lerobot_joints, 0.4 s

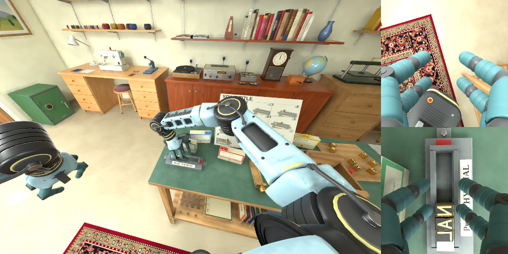R joints 94 18 -120 65 -77 94 83, 502 -211 51, -30 -36 -88, -76 65 0, 32, tips 19 -24 131, 19 24 131, -19 23 131, -19 -23 131. L joints 104 48 -94 121 -106 98 14, 477 196 220, 39 26 -88, 55 -84 0, 32, tips 19 24 131, 19 -24 131, -19 -24 131, -19 24 131. Torso joints 666. Base. Head -29 40. Camera 129 -40 580, 67 -37 -64, -48 -88 0
{"right_j1.pos": 93.9, "right_j2.pos": 18.3, "right_j3.pos": -119.8, "right_j4.pos": 64.7, "right_j5.pos": -77.3, "right_j6.pos": 93.9, "right_j7.pos": 82.8, "right_grip.pos": 29, "right_thumb_x.pos": 18.6, "right_thumb_y.pos": -24.5, "right_thumb_z.pos": 131.2, "right_index_x.pos": 18.6, "right_index_y.pos": 24.1, "right_index_z.pos": 131.2, "right_middle_x.pos": -18.6, "right_middle_y.pos": 23.0, "right_middle_z.pos": 130.8, "right_ring_x.pos": -18.6, "right_ring_y.pos": -23.3, "right_ring_z.pos": 130.7, "left_j1.pos": 104.4, "left_j2.pos": 47.8, "left_j3.pos": -94.2, "left_j4.pos": 120.8, "left_j5.pos": -105.8, "left_j6.pos": 98.1, "left_j7.pos": 13.8, "left_grip.pos": 29, "left_thumb_x.pos": 18.6, "left_thumb_y.pos": 24.3, "left_thumb_z.pos": 131.3, "left_index_x.pos": 18.6, "left_index_y.pos": -24.0, "left_index_z.pos": 131.1, "left_middle_x.pos": -18.6, "left_middle_y.pos": -24.2, "left_middle_z.pos": 131.0, "left_ring_x.pos": -18.6, "left_ring_y.pos": 24.2, "left_ring_z.pos": 131.2, "t1.pos": 665.7, "forward.pos": 0.0, "left.pos": 0.0, "turn_left.pos": 0.0, "pan.pos": -28.5, "tilt.pos": 39.8}

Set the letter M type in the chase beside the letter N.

{"right_j1.pos": 106.4, "right_j2.pos": 24.7, "right_j3.pos": -117.9, "right_j4.pos": 84.2, "right_j5.pos": -78.6, "right_j6.pos": 98.7, "right_j7.pos": 76.7, "right_grip.pos": 29, "right_thumb_x.pos": 18.6, "right_thumb_y.pos": -24.7, "right_thumb_z.pos": 131.1, "right_index_x.pos": 18.6, "right_index_y.pos": 24.3, "right_index_z.pos": 130.3, "right_middle_x.pos": -18.6, "right_middle_y.pos": 24.3, "right_middle_z.pos": 130.8, "right_ring_x.pos": -18.6, "right_ring_y.pos": -24.4, "right_ring_z.pos": 130.7, "left_j1.pos": 104.4, "left_j2.pos": 47.9, "left_j3.pos": -94.2, "left_j4.pos": 120.9, "left_j5.pos": -105.8, "left_j6.pos": 98.1, "left_j7.pos": 13.9, "left_grip.pos": 28, "left_thumb_x.pos": 18.6, "left_thumb_y.pos": 24.3, "left_thumb_z.pos": 131.3, "left_index_x.pos": 18.6, "left_index_y.pos": -23.6, "left_index_z.pos": 131.1, "left_middle_x.pos": -18.6, "left_middle_y.pos": -24.5, "left_middle_z.pos": 130.9, "left_ring_x.pos": -18.6, "left_ring_y.pos": 24.2, "left_ring_z.pos": 131.1, "t1.pos": 666.3, "forward.pos": 0.0, "left.pos": 0.0, "turn_left.pos": 0.0, "pan.pos": -28.5, "tilt.pos": 39.8}
